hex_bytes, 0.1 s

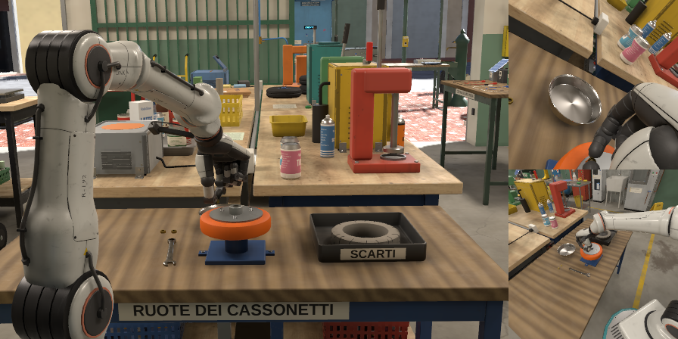R -97 400 1393, 2 100 3, 32 -4 95, 0, tips 25 51 155, 26 80 157, 9 63 92, -14 59 81, -31 58 74. Base. Camera 523, 0 22 97, 100 2 0

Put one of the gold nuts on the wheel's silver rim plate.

7D87FD7FC80580A71DFFF800800800800800800800800800800800800800800800800800800
